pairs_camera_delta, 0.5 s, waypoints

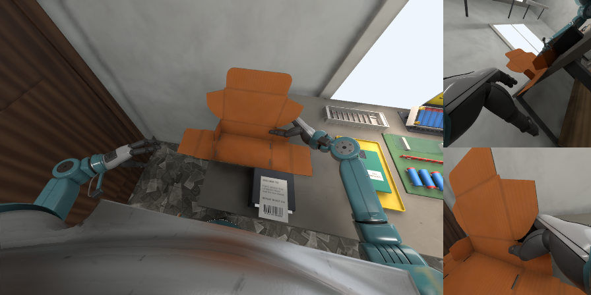R 192 -66 559, -86 14 49, 7 -92 40, 0, tips 17 40 124, 21 53 125, 6 49 125. L -266 32 556, 63 6 77, -61 65 45, 96, tips 16 12 123, 21 -104 125, 5 -107 125. Base. Camera 1303, 0 -51 -86

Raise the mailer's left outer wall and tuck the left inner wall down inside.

R: position x=-2 y=+10 z=-2 rotation rx=+0.9 ry=-0.2 rz=-0.5 thumb thumb_x=+0 thumb_y=+32 thumb_z=-17 index index_x=-2 index_y=-21 index_z=-10 middle middle_x=-1 middle_y=-12 middle_z=-7 | L: position x=+0 y=+0 z=+0 thumb thumb_x=+0 thumb_y=+0 thumb_z=+0 index index_x=+0 index_y=-2 index_z=+0 middle middle_x=+0 middle_y=+0 middle_z=+0 | base forward=+0 left=+0 turn_left=+0.0
